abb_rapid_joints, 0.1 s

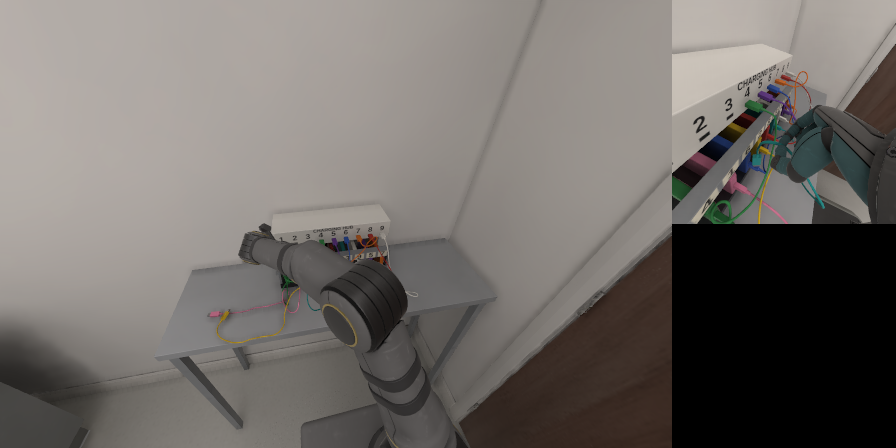R joints -29 26 5 88 -50 76 152, 531 131 1044, 49 -1 -87, -3 -100 0, 0, tips 14 32 90, 16 43 92, 6 38 53. Torso joints 555. Base. Camera 25 141 1543, 79 -17 -59, -21 -98 0
MoveAbsJ [-28.8,25.8,5.0,88.2,-50.1,75.6,152.4], vmax, fine, tool0;
g_MoveTo 0.0;
Set_thumb [14.4,32.0,90.3];
Set_index [16.0,42.7,91.5];
Set_middle [5.7,37.6,52.6];
Set_torso [554.8];
Set_base [0.0,0.0,0.0];

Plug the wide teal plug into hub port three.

MoveAbsJ [-29.1,23.7,5.2,85.7,-49.1,79.0,149.1], vmax, fine, tool0;
g_MoveTo 0.6;
Set_thumb [16.0,40.7,86.0];
Set_index [18.0,34.6,86.2];
Set_middle [5.7,37.7,52.5];
Set_base [0.1,0.0,0.0];
